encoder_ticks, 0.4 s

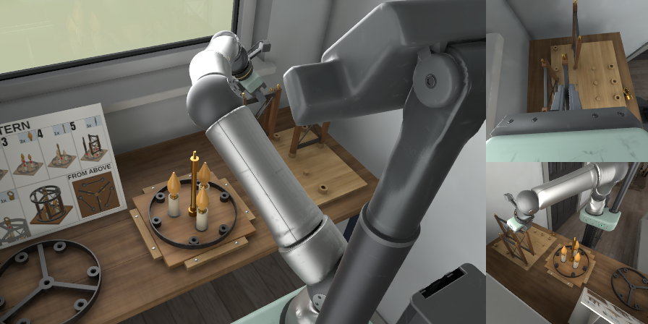R joints -22 55 -59 76 13 56 67, 647 -229 1016, 0 -58 -82, -100 0 0, 8. Torso joints 520. Camera -203 416 1719, 60 -44 -67, -51 -85 10
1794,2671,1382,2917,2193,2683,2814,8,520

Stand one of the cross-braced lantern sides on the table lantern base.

1654,2654,1352,2985,2182,2710,2893,0,520
